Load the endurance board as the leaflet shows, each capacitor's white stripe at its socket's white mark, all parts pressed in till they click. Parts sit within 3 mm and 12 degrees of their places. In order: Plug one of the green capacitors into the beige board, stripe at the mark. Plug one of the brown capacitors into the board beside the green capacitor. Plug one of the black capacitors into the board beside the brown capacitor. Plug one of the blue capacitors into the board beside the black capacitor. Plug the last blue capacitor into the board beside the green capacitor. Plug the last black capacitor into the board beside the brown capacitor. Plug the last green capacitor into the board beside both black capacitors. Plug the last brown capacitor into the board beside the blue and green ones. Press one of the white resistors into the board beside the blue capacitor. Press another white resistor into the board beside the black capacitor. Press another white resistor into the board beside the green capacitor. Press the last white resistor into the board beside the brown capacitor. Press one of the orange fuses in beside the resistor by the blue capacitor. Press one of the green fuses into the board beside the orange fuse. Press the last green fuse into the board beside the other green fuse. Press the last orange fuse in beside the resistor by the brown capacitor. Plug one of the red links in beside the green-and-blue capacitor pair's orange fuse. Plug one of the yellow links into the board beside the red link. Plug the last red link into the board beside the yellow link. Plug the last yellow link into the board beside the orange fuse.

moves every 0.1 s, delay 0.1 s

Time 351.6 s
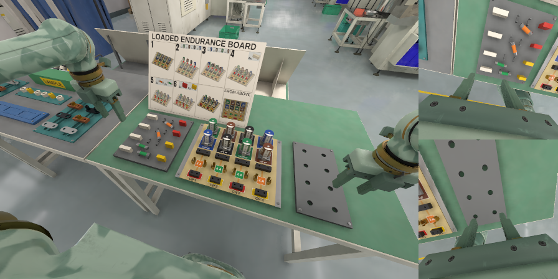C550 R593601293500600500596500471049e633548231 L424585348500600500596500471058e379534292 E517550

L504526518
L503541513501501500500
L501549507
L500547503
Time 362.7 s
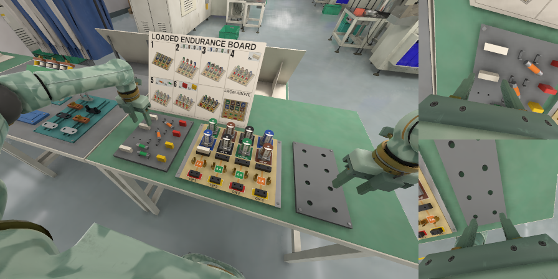C550 R593601293500600500596500471049e633548231 L431614371501600501596499470058e395544309 E517550

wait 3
L500504499
L501508500
L501510500
L500509500
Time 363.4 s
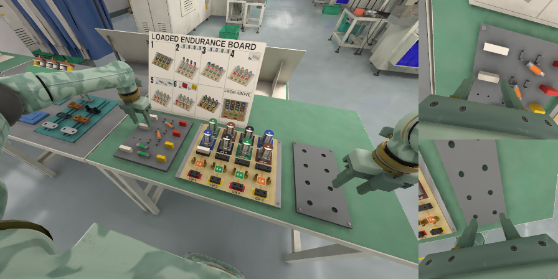C550 R593601293500600500596500471049e633549231 L431616371501600501596499470058e396545309 E517550

L500509499
L500508499
L500506500
hold
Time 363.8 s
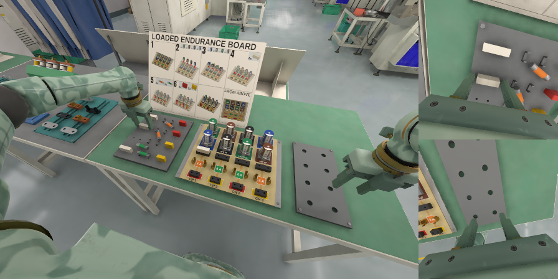C550 R593601293500600500596500471049e633548231 L431620371501600500596499470058e396547309 E517550

hold
L500499499500500500460
L500499499500500500460
L500500500500500500460
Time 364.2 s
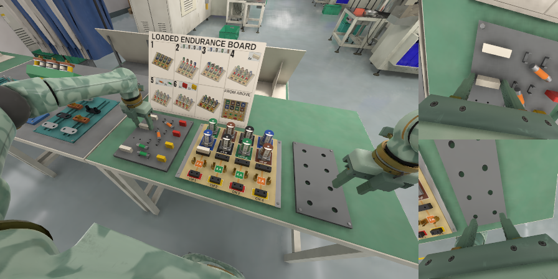C550 R593601293500600500596500471049e633548231 L431620371501600500596499470047e396547309 E517550

L499500500500500500490
L500499499500500500490
L500495499500500500490
L500490500
L501481500e498488500
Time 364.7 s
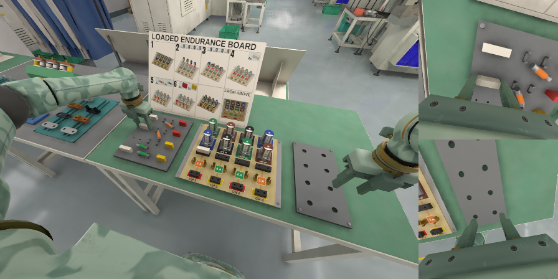C550 R593601293500600500596500471049e633548231 L431619371501600500596499470047e396546309 E517550

L504473498e496485498
L516468492
L528469485
L539476480
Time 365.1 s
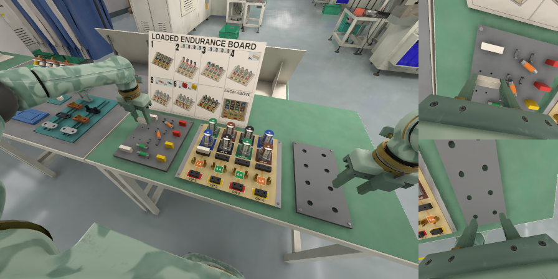C550 R593601293500600500596500471049e633548231 L436608369501600501595499470047e395540309 E517550

L547485477
L551492476
L551497475
L551499474
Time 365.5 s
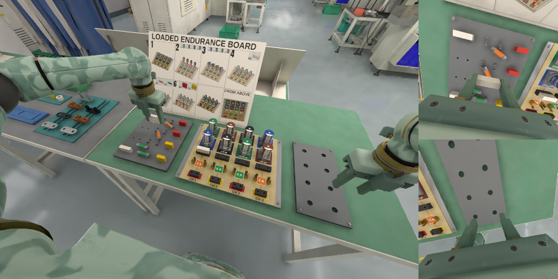C550 R593601292500600500596500471049e633548231 L455602359500600501595500470047e401537313 E517550

L551499474
L551499475
L551499475
L551500475e535493514
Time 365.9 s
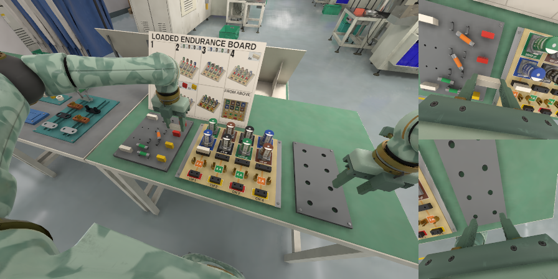C550 R593601293500600500596500471049e633548231 L477602348500600500595500470047e413536319 E517550

L550500475
L550501475
L550503475
L548508477
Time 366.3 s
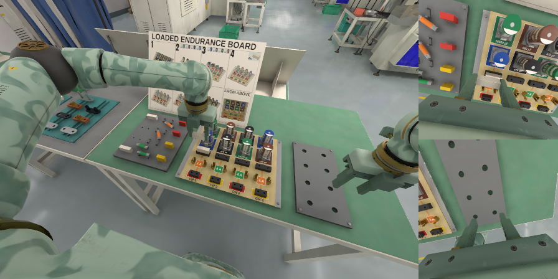C550 R593601293500600500596500471049e633548231 L498603337500600500595500470047e430534324 E517550

L543513479
L528516485
L514516492
L504512497
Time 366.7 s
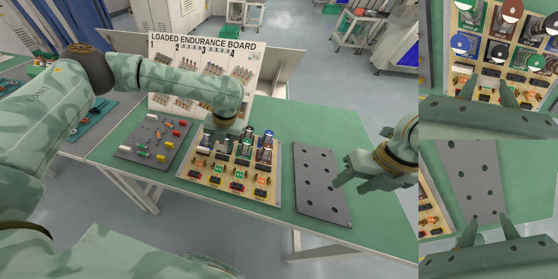C550 R593601293500600500596500471049e633548231 L513608330500600500595500470047e443538325 E517550

L500506500
L499502500
hold
hold
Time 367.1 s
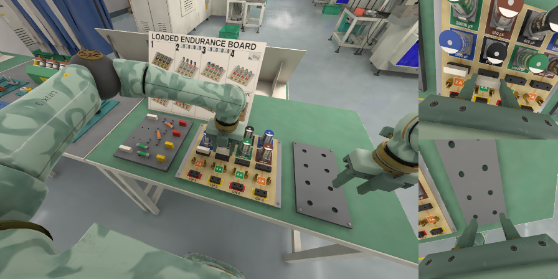C550 R593601293500600500596500471049e633548231 L514611330501600500595499470047e443539325 E517550

L500500500
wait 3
L499502500
L499505500
L500506500
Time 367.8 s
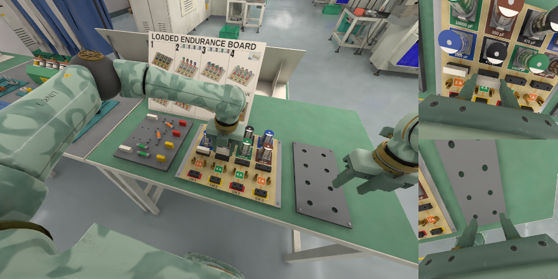C550 R593601293500600500596500471049e633548231 L514612330501600500595499470047e443540325 E517550

L500506499
L500506499
L500507499
L500508500
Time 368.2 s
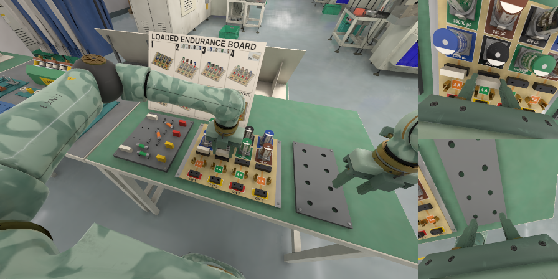C550 R593601293500600500596500471049e633548231 L514614330501600500595499470047e444542325 E517550

L499510500
L499511500
L499513500
hold
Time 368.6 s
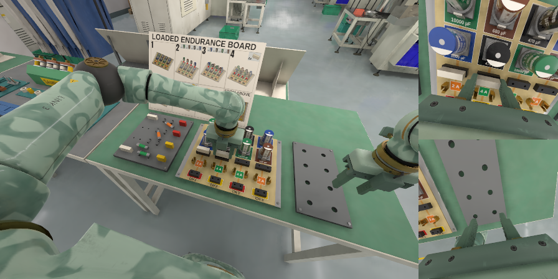C550 R593601293500600500596500471049e633549232 L514617330501600500595499470047e444543326 E517550

hold
L499504500
L499501500
L499499500
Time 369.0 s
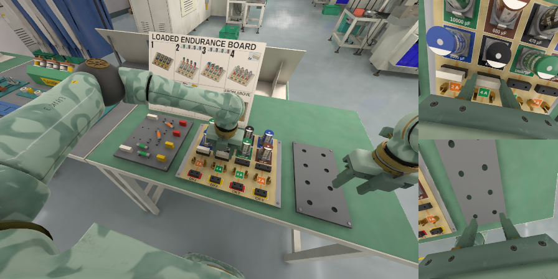C550 R593601293500600500596500471049e633549231 L514617330501600500595499470047e444543325 E517550

L499498500
hold
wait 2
L499498500500500500511
hold
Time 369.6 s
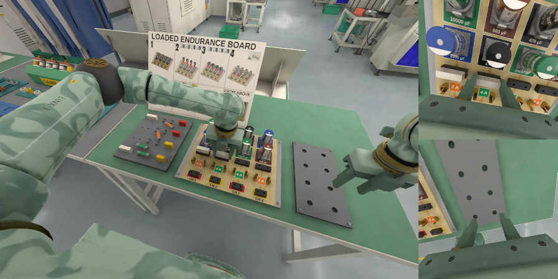C550 R593601293500600500596500471049e633548231 L514617330501600500595499470048e443543325 E517550

hold
hold
L501496499
L500491499
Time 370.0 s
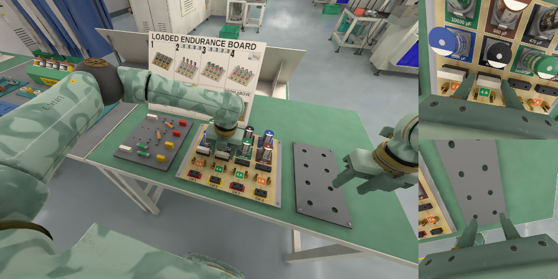C550 R593601293500600500596500471049e633548231 L514616330501600500596499470058e443542325 E517550

L497484500
L492478501
L480478502
L464483503
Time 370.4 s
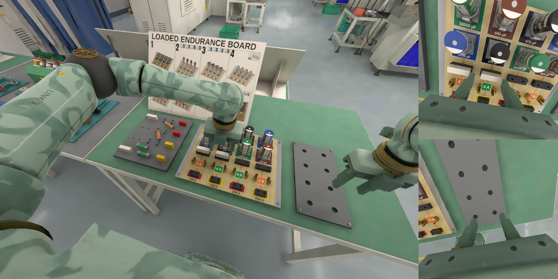C550 R593601293500600500596500471049e633548231 L510608330501600500595499470058e439537325 E517550

L452489505
L446494505
L445497505
L445499505
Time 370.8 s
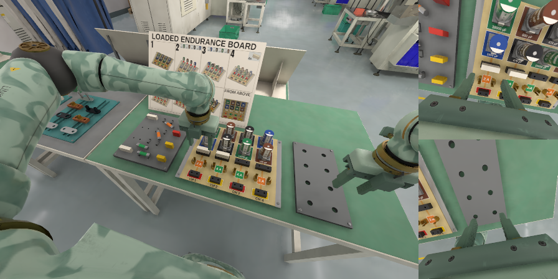C550 R593601293500600500596500471049e633548231 L489605333501600500595499470058e418535321 E517550

L446500505
L445500505
L445500505
L445500505
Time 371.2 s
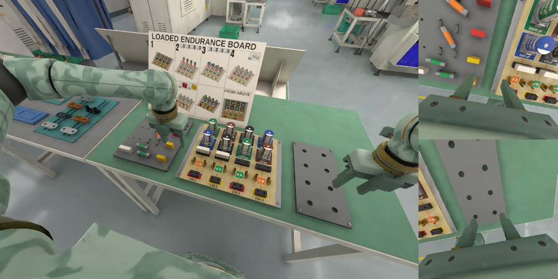C550 R593601293500600500596500471049e633548231 L466604335501600501595499470058e398536311 E517550

L445501505
L445501505
L445502505
L446503505
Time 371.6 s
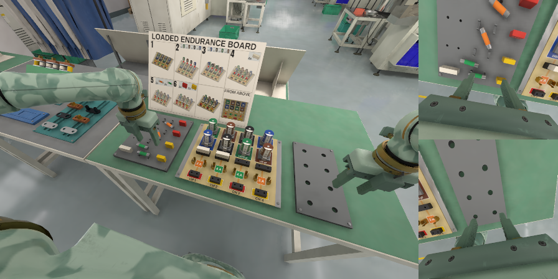C550 R593601293500600500596500471049e633548231 L442605338501600501595499470058e383538297 E517550

L449508505
L453514504
L464516503
L480515502
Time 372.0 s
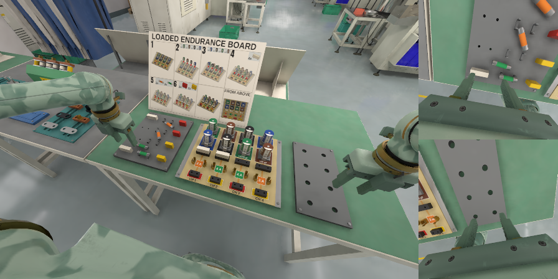C550 R593601293500600500596500471049e633548231 L423610340501600500595499470058e375539287 E517550

L493512501
L499507500
L500503499
L500501499
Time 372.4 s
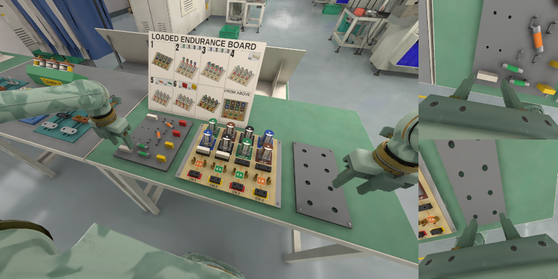C550 R593601293500600500596500471049e633548231 L421614340501600500595499470058e375540286 E517550

hold
hold
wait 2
L499504500
L499509500
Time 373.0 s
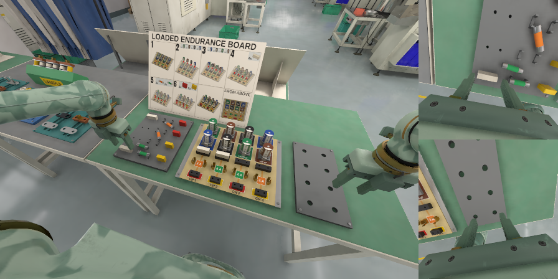C550 R593601293500600500596500471049e633548231 L421615340501600501595499470058e375540287 E517550

L499510499
L499509499
L500509500
L500508500
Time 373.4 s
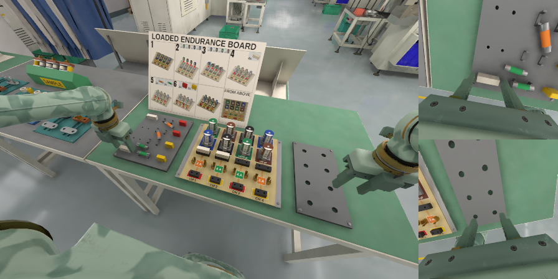C550 R593601293500600500596500471049e633548231 L421619340501600500595499470058e376541287 E517550

L500505500
L500502499
hold
L500500500
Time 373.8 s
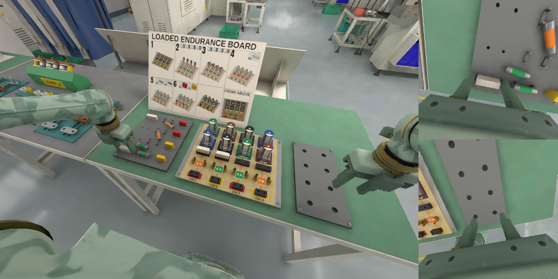C550 R593601293500600500596500471049e633548231 L421621340501600500595499470058e376541288 E517550

L500500500500500500460
L500500500500500500460
L500499499500500500460
L500499500500500500490
L500499500500500500490
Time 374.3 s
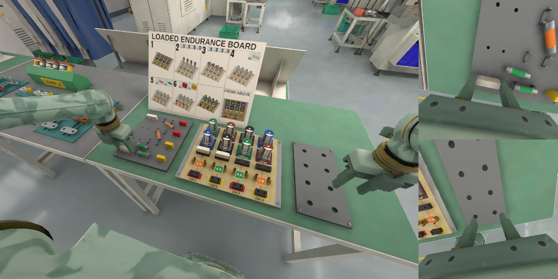C550 R593601293500600500596500471049e633548231 L421621340501600500596499470047e376542288 E517550

L500495500500500500490
L500490499
L501482499
L504475499
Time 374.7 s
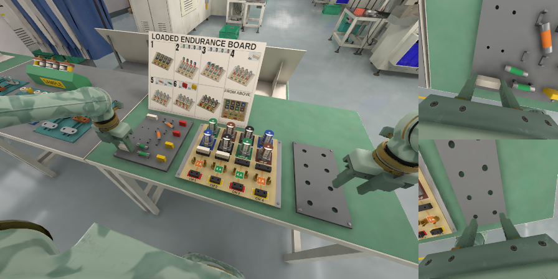C550 R593601293500600500596500471049e633548231 L421616340501600501595499470047e375541287 E517550

L515469498
L528469496
L541476495
L550484494e519492528
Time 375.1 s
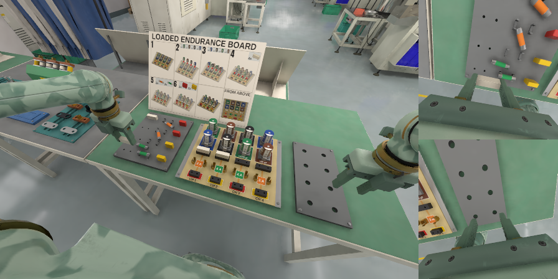C550 R593601293500600500596500471049e633548231 L432604339500600501595500470047e378539291 E517550

L554491493
L554495493
L554498492
L555499492
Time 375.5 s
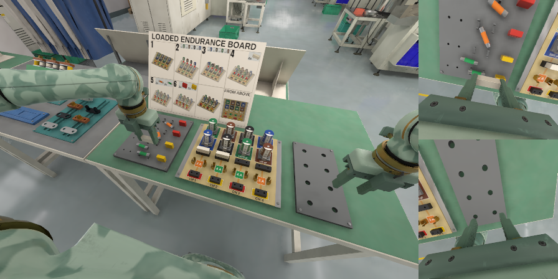C550 R593601293500600500596500471049e633548231 L455602335500600500595500470047e390536305 E517550

L555499492
L555499493
L554499493
L554500492
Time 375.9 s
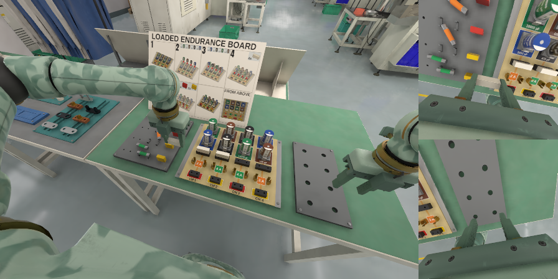C550 R593601293500600500596500471049e633548231 L478602332500600500595500470047e408535317 E517550

L554500492
L554499493
L554499493
L555500493
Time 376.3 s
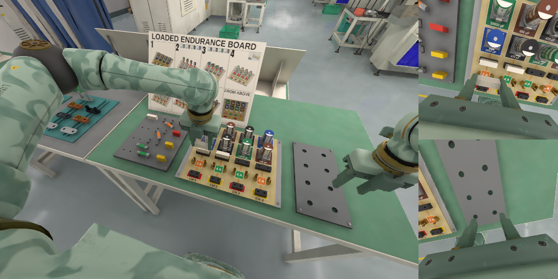C550 R593601293500600500596500471049e633548231 L501602328500600500595500470047e430534324 E517550

L554502493
L553504493
L549509494
L544515494
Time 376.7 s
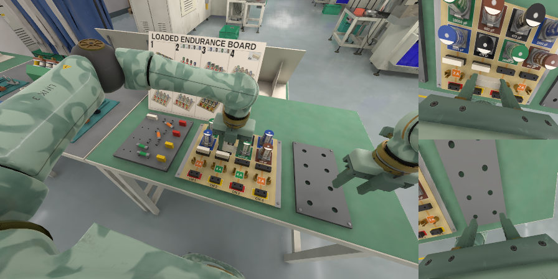C550 R593601293500600500596500471049e633548231 L524604325500600499595500470047e453536325 E517550

L528517496501499499500
L512515499
L503510501
L500506500
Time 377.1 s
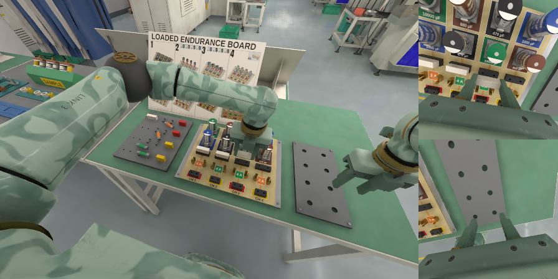C550 R593601293500600500596500471049e633548231 L532610324500600500596500471047e461540323 E517550

hold
hold
L499500500
hold
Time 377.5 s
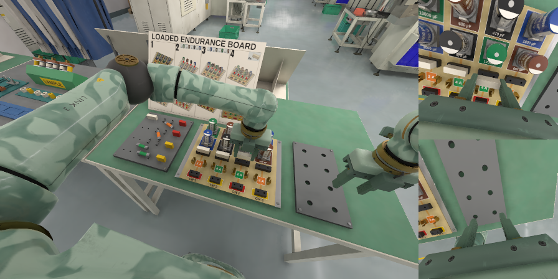C550 R593601293500600500596500471049e633548231 L532611324501600500596499471047e461540323 E517550

hold
hold
L500503499500501501500
L499506498
L499506498
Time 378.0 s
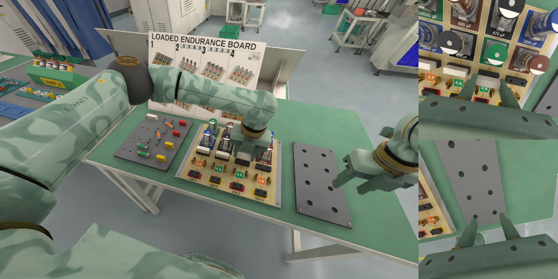C550 R593601293500600500596500471049e633548231 L532613324500600500595500470047e461541323 E517550

L500505499
L500506499
L500507499
L499508499
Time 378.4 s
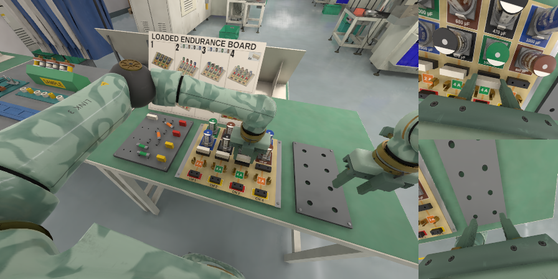C550 R593601293500600500596500471049e633548231 L532615324500600500596500470047e461543323 E517550

L499510499
L499510499499500500500
L499512499
L499511499
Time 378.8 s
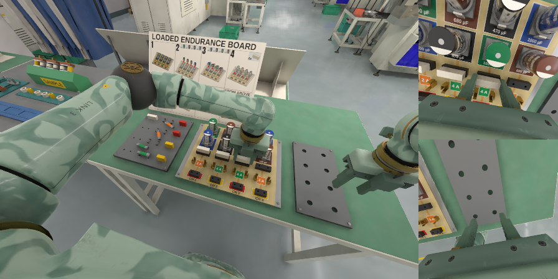C550 R593601293500600500596500471049e633549231 L532617324500600500595500470047e462544323 E517550

hold
L499504499
L499500499
L499499499
L499498499
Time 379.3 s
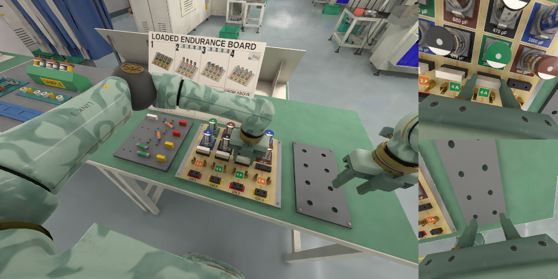C550 R593601292500600500596500471049e633548231 L532617324500600499595500470047e461544323 E517550

hold
L499497499
hold
hold
L499497499500500500511
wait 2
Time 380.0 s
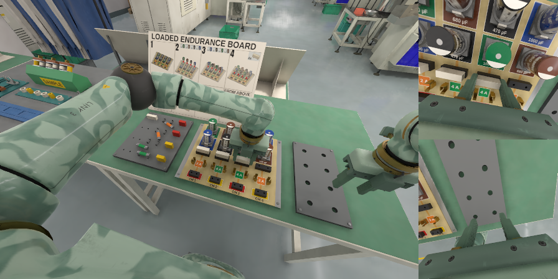C550 R593601293500600500596500471049e633548231 L532616324500600500595499470058e461544323 E517550

L500500500
L500497500
L500491500
L498482501
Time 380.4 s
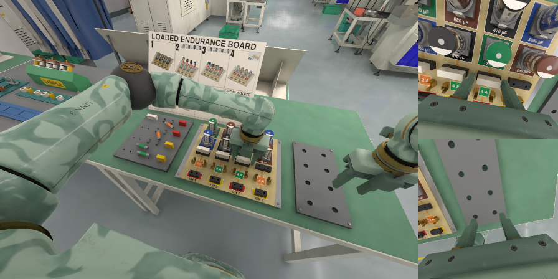C550 R593601292500600500596500471049e633548231 L532615324500600499595500470058e461543323 E517550

L495475503
L485473509
L471476518
L460483525
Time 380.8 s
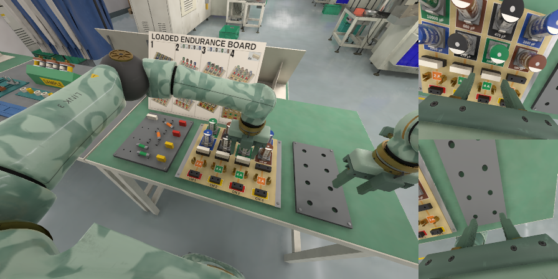C550 R593601293500600500596500471049e633548231 L527605327500600500595500470058e453536325 E517550

L455490528
L454495529
L454498529
L453499529
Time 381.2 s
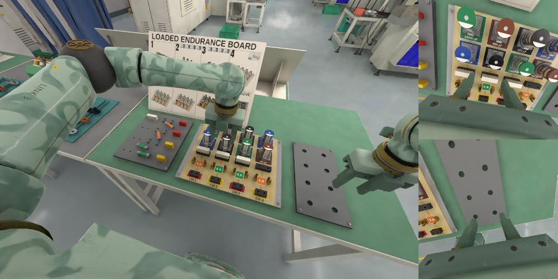C550 R593601293500600500596500471049e633548231 L509602339501600500595499470058e436535325 E517550

L453500529
L454500529
L453500529
L453500529
